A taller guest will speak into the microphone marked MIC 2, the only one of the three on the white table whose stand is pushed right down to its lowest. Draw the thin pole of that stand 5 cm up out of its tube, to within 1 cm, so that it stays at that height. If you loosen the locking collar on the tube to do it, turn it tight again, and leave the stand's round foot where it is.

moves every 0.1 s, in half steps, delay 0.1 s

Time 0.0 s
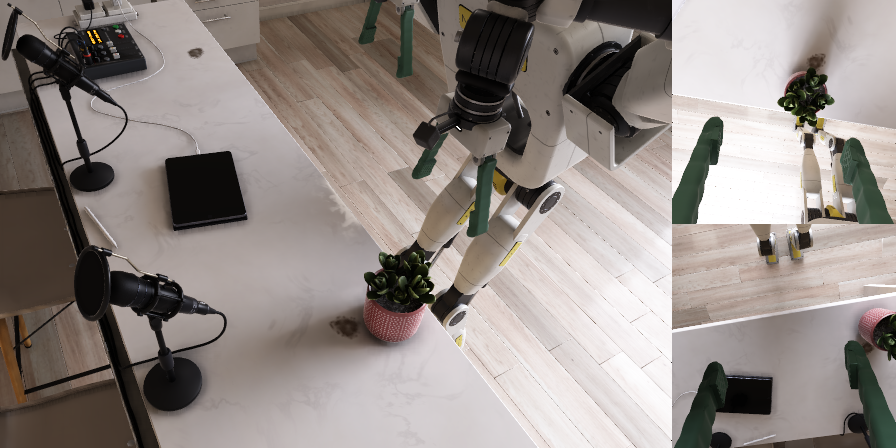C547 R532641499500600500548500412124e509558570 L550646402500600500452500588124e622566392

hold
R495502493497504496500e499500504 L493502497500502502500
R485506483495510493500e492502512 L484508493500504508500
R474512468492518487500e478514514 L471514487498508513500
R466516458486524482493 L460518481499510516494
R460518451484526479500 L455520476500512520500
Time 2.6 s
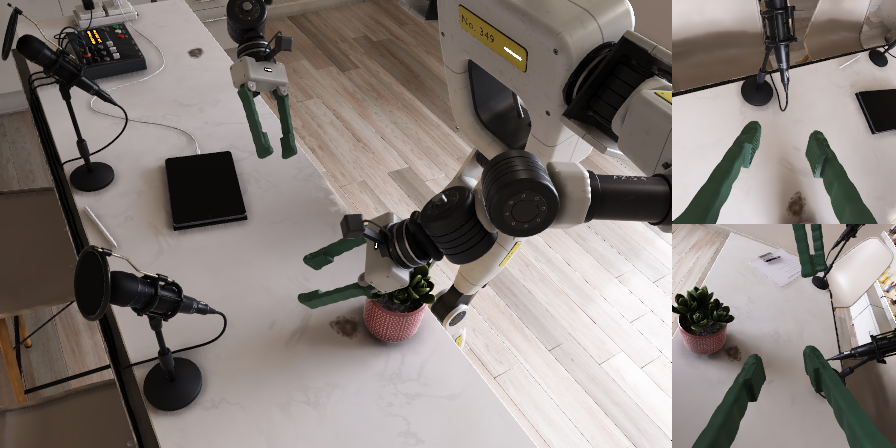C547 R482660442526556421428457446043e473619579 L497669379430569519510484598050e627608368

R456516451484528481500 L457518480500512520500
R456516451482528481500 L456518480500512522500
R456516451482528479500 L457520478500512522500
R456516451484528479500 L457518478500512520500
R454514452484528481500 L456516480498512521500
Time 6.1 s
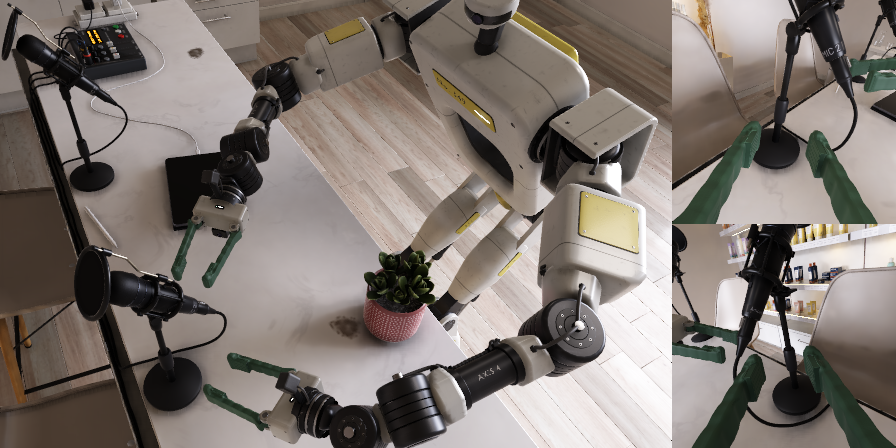C547 R446704406476514404403500525043e475697556 L464714364415526545547500588050e598683368

hold
hold
R500504500
L498504500
R494506481 L483510507
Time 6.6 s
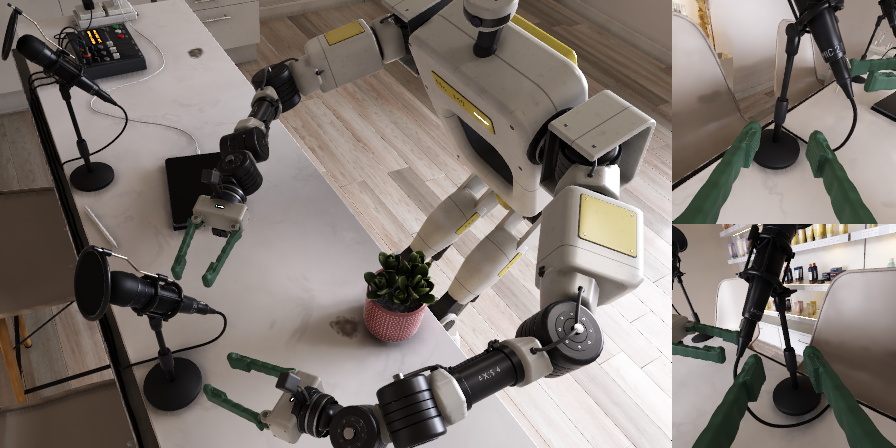C547 R446703406476514404403500525043e475698556 L463714364415526545547500588050e598685368

R488514456 L461518518
R483520432 L438528526
R479522419 L424532531500500500500
R481516422498500502500 L427528532
R485510434 L440520530
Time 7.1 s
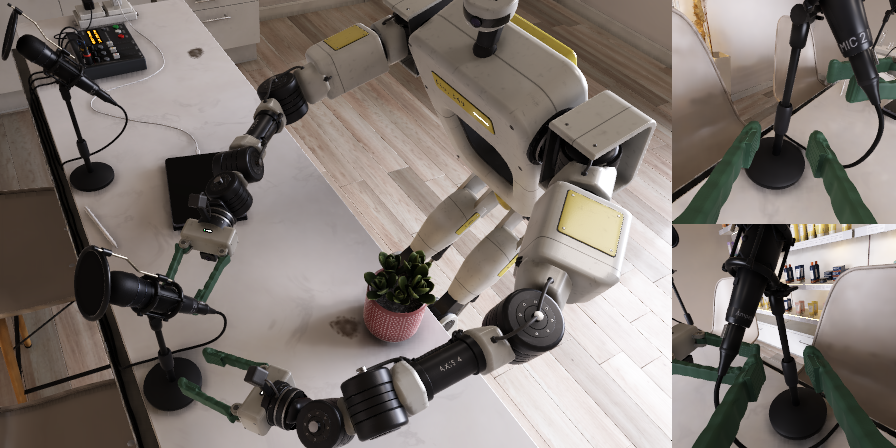C547 R441707391476514404403500524043e480696542 L450719371415526546548500588050e585686374

R487510443 L450516524
R488506447 L453512523
R490506457 L461512520
R491506465 L470512514
R496504476 L479508508
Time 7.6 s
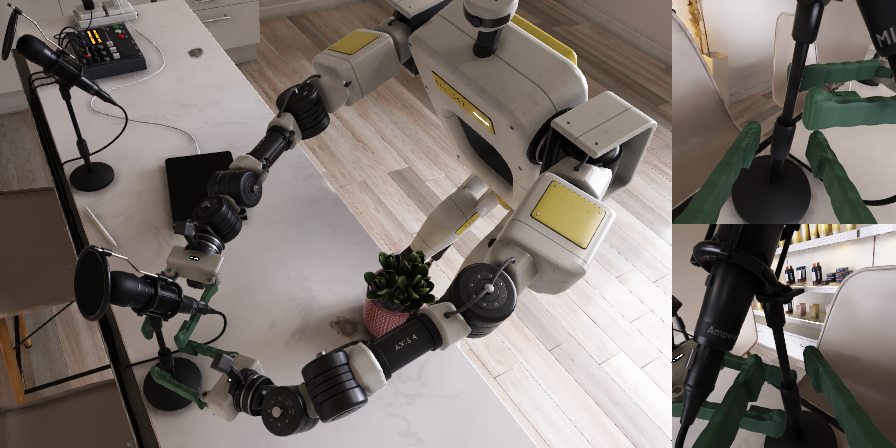C547 R438709377477513404403500524043e492689520 L438723377415526546547500588050e569685386

hold
hold
hold
L498500500
hold
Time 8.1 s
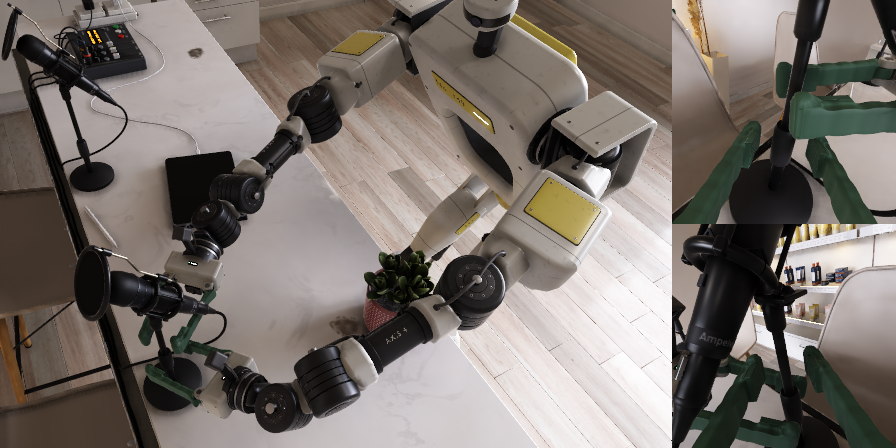C547 R437709375476513404403499524043e499685512 L436724378415526546547500588050e565684389

R500500500500500500460 L500500500500500500460
R500500500500500500460 L500500500500500500460
R500500500500500500460 L500500500500500500460
R500500500500500500460 L500500500500500500461
hold
hold
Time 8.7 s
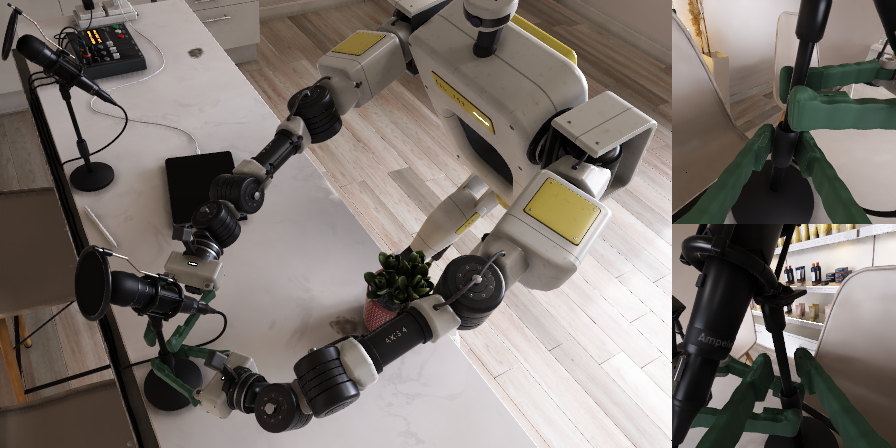C547 R437709375476513404403499524017e499685512 L436724378415526546547500588021e565684389

hold
hold
L500502502
L498506502500492500500
L498504502500482500500
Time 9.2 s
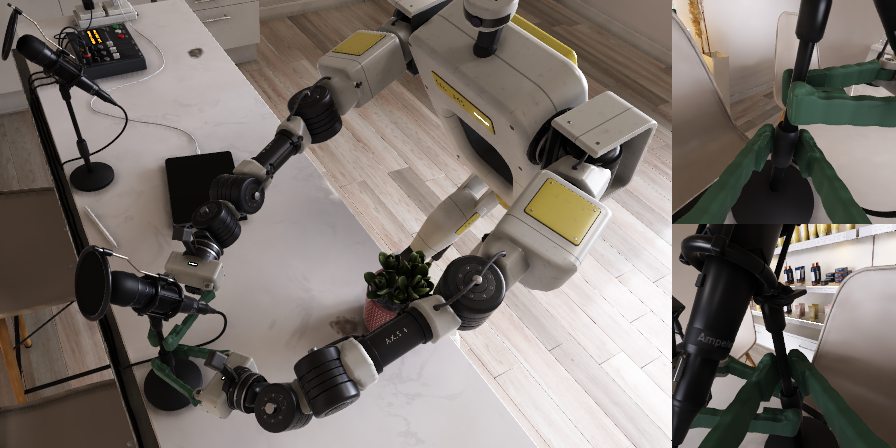C547 R437709375476513404403499524010e499685512 L436724378414526545546500589020e565684389

L500504500500478500500
L500504500500474500500e559570481
L500504500500468500500
L500504498500464502500
L500504498500464502500
